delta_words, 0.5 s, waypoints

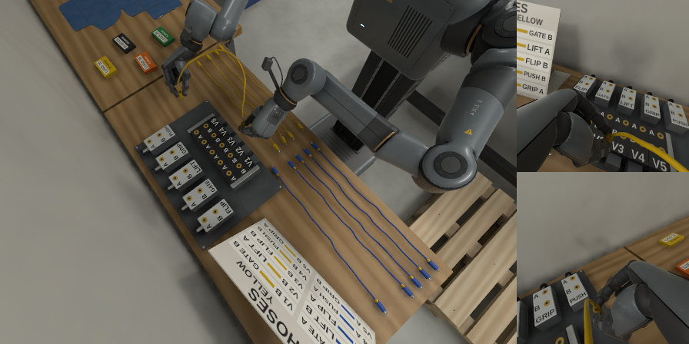R -277 613 498, 4 75 -66, -97 18 14, 0, tips 16 35 123, 24 58 125, 6 45 63, -14 43 56. L -66 603 363, -60 74 31, 28 -16 95, 0, tips 12 -37 123, 24 -57 125, 6 -45 63, -14 -43 57. Base. Camera 754, -4 94 34, 100 5 0

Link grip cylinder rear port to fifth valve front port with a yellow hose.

R left 62 down 12 near 97 tipaway 1 ccw 10 tipright 4t504520493i498480491m500500500r500500500 L left 9 near 32t504490497i499510496m500500500r500500500 B500500500
